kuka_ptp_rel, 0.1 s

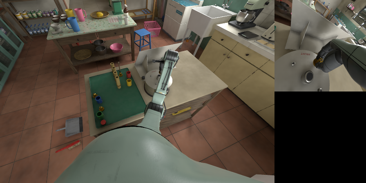R joints 30 40 85 6 -87 -8, 720 -324 942, 2 -1 -100, 94 -35 3, 10, tips 20 40 148, 31 70 150, 9 70 150, -13 51 67. Torso joints 573. Base. Head -9 54. Camera 102 -12 1544, 58 -10 -81, -16 -99 0

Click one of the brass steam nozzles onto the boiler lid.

PTP_REL {A1 0.01, A2 -0.19, A3 -0.33, A4 0.01, A5 0.49, A6 -0.06}
GRIP(0.0)
